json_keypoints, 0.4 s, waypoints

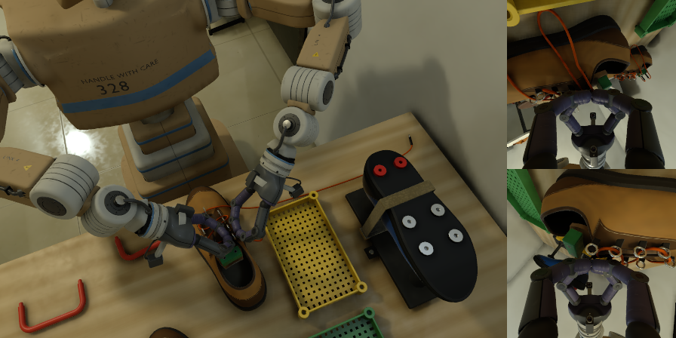R 570 46 117, 28 67 -69, -90 -8 -44, 0, tips 0 -8 130, 0 8 131. L 571 59 117, 38 -72 -58, 89 9 46, 0, tips 0 9 131, 0 -7 130. Base. Camera 802 29 794, -45 15 -88, 42 91 -5
{"right": {"points": [536.8, -34.6, 199.5, 579.4, 46.5, 121.4, 561.5, 45.0, 112.6], "thumb": [0.0, -8.5, 129.9], "index": [0.0, 8.0, 130.9]}, "left": {"points": [525.6, 145.8, 187.3, 579.6, 60.3, 121.9, 561.9, 58.4, 112.8], "thumb": [0.0, 8.6, 130.8], "index": [0.0, -7.5, 130.4]}, "base": [0.0, 0.0, 0.000]}

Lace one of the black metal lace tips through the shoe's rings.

{"right": {"points": [537.7, -33.3, 199.3, 580.0, 47.8, 121.0, 562.2, 46.1, 112.2], "thumb": [0.0, -2.8, 126.6], "index": [0.0, -1.1, 125.6]}, "left": {"points": [526.0, 146.3, 187.1, 586.3, 61.4, 125.1, 555.9, 58.2, 109.4], "thumb": [0.0, 15.6, 130.8], "index": [0.0, -15.4, 130.6]}}
